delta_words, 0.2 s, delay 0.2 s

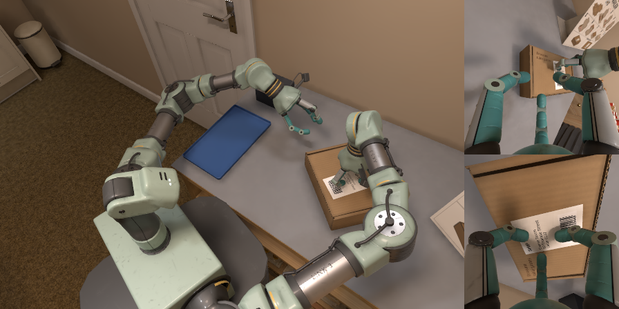R 242 887 546, 0 100 0, -88 0 47, 45, tips 0 -31 133, 26 15 132, -27 16 132. L 149 804 712, 69 60 -41, 45 -79 -41, 44, tips 0 30 146, 26 -15 147, -26 -15 147. Base. Camera 978, -11 79 60, 99 14 0

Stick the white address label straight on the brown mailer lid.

R right 17 down 19 away 5 cw 17 open 1t500500500i500500500m500500500 L right 0 close 1t500500500i500500500m500500500 B500500500
